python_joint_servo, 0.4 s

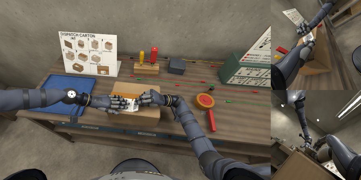R joints 12 11 -15 75 122 -87 -102, 424 -15 173, -4 95 -32, -10 32 94, 14, tips 14 33 124, 22 63 125, 6 62 125, -10 41 58, -21 40 53. L joints 75 57 -115 108 128 -20 -73, 411 135 108, 4 -22 -97, -13 97 -22, 30, tips 56 -104 74, 27 -144 97, 4 -155 100, -18 -145 97, -40 -123 85. Torso joints 801. Base. Head 0 54. Camera 122 1 703, 59 0 -81, 0 -100 0
right.servo_j([0.208, 0.199, -0.254, 1.313, 2.137, -1.512, -1.785])
right.gripper.move(0.014)
right.move_thumb(0.014, 0.033, 0.124)
right.move_index(0.022, 0.063, 0.125)
right.move_middle(0.006, 0.062, 0.125)
right.move_ring(-0.010, 0.041, 0.058)
right.move_little(-0.021, 0.040, 0.053)
left.servo_j([1.315, 0.997, -2.004, 1.884, 2.226, -0.352, -1.281])
left.gripper.move(0.030)
left.move_thumb(0.056, -0.104, 0.074)
left.move_index(0.027, -0.144, 0.097)
left.move_middle(0.004, -0.155, 0.100)
left.move_ring(-0.018, -0.145, 0.097)
left.move_little(-0.040, -0.123, 0.085)
torso.move(0.801)
base.move(0.000, 0.000, 0.000)
head.move(-0.005, 0.940)

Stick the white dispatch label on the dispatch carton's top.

right.servo_j([0.212, 0.201, -0.252, 1.295, 2.140, -1.522, -1.791])
right.gripper.move(0.025)
right.move_thumb(0.015, 0.024, 0.124)
right.move_index(0.023, 0.064, 0.125)
right.move_middle(0.006, 0.064, 0.125)
right.move_ring(-0.010, 0.040, 0.063)
right.move_little(-0.021, 0.039, 0.056)
left.servo_j([1.343, 0.978, -2.038, 1.878, 2.202, -0.350, -1.244])
left.gripper.move(0.015)
left.move_index(0.028, -0.142, 0.098)
left.move_middle(0.004, -0.148, 0.108)
left.move_ring(-0.017, -0.143, 0.099)
left.move_little(-0.040, -0.122, 0.085)
head.move(-0.006, 0.940)
